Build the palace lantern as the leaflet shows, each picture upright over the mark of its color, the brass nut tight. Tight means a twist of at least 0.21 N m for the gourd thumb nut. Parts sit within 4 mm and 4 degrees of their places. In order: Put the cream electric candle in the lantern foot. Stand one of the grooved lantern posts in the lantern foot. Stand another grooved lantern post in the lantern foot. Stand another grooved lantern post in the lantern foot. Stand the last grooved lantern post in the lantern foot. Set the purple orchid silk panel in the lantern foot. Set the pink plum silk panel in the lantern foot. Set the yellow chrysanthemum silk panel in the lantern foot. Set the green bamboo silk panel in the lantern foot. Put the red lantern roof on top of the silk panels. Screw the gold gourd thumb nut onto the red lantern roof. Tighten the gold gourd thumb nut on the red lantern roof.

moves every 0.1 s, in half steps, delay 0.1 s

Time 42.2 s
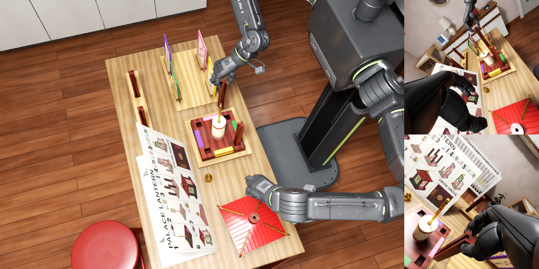C564 R523761426499600500404500472016t513522604i520550606m505552605r491535547l482535543e529683498 L544752329500600500561500421049t513492604i520429606m505430605r492466556l482467550e630704312

R524532496e494514469
Re497510489
hold
hold
hold
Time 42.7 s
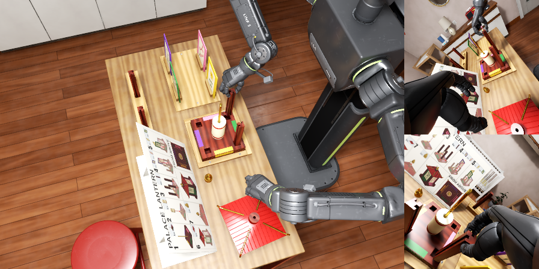C564 R529768424500600500404500472016t513522604i520550606m505552605r491535547l482535543e528685491 L544752329500600500561500420049t513492604i520429606m505430605r492466556l482467550e630704312

hold
hold
hold
R499498502
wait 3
R498504506494508500500t503509498i499493497m500498500r500501499
R496510507487514501500
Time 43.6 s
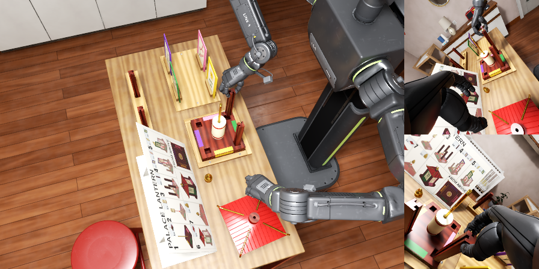C564 R529768424500600500404500472016t513522604i520550606m505552605r491535547l482535543e528685491 L544752329500600500561500421049t513492604i520429606m505430605r492466556l482467550e630704312

R496514507487514501500
R499514504
R501514502
R502518501500500500500
R503526503
